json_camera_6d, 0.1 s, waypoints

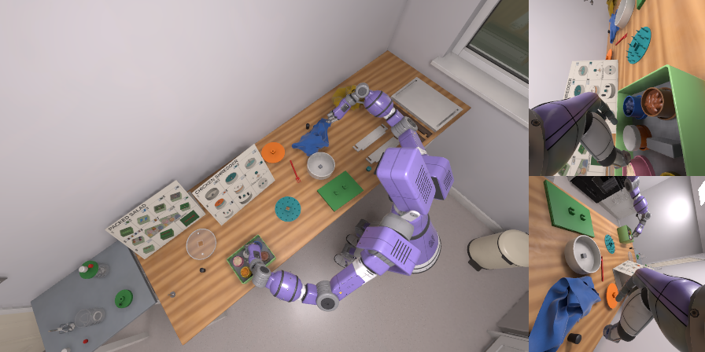R 377 -338 1471, -43 5 90, -51 81 -29, 30, tips 15 15 124, 15 78 125, 6 43 74, -10 40 66. L -84 392 1311, -52 26 82, -15 91 -38, 35, tips 15 -13 124, 15 -81 125, 6 -44 74, -10 -40 66. Base. Camera 1471, -9 -39 -92
{"right": {"position": [0.377, -0.338, 1.471], "rotation": [0.745, 0.582, 0.326, -0.506, 0.812, -0.292], "gripper": 0.030, "thumb": [0.015, 0.015, 0.124], "index": [0.015, 0.078, 0.125], "middle": [0.006, 0.043, 0.074], "ring": [-0.010, 0.040, 0.066]}, "left": {"position": [-0.084, 0.392, 1.311], "rotation": [0.844, 0.317, 0.433, -0.148, 0.913, -0.379], "gripper": 0.035, "thumb": [0.015, -0.013, 0.124], "index": [0.015, -0.081, 0.125], "middle": [0.006, -0.044, 0.074], "ring": [-0.010, -0.040, 0.066]}, "base": [0.000, 0.000, 0.000]}

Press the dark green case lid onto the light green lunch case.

{"right": {"position": [0.389, -0.293, 1.469], "rotation": [0.793, 0.492, 0.359, -0.389, 0.863, -0.324], "gripper": 0.020, "thumb": [0.015, 0.020, 0.124], "index": [0.016, 0.073, 0.125], "middle": [0.006, 0.044, 0.073], "ring": [-0.010, 0.041, 0.065]}, "left": {"position": [-0.077, 0.359, 1.290], "rotation": [0.844, 0.310, 0.438, -0.135, 0.913, -0.385], "gripper": 0.035, "thumb": [0.015, -0.012, 0.124], "index": [0.015, -0.081, 0.125], "middle": [0.006, -0.044, 0.074], "ring": [-0.010, -0.041, 0.066]}, "base": [0.000, 0.000, 0.000]}
